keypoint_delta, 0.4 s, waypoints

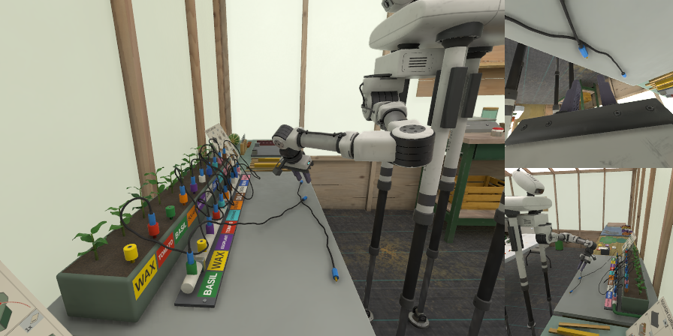R 193 319 918, 40 81 42, -72 0 69, 32. Base. Camera 413, -1 28 96, 100 2 0

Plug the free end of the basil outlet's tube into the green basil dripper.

R504563478516478534484478538 B500500500
